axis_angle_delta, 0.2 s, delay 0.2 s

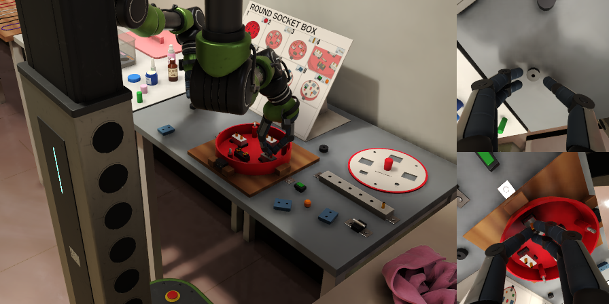R 360 -67 61, -14 7 -99, -86 48 15, 0, tips 0 -8 146, 12 9 147, -12 4 146. L 393 324 39, 3 6 -100, -49 -87 -7, 33, tips 0 26 146, 12 -24 147, -12 -24 147. Base. Camera -493 -922 836, 53 65 -55, 77 -63 1

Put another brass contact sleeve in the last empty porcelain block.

right position: 0.1 0.0 -0.3; index: 0.0 0.0 0.0; middle: 0.0 -0.1 0.0
left gripper: 3.3; thumb: 0.0 0.0 0.0; index: 0.0 0.0 0.0; middle: 0.0 0.0 0.0
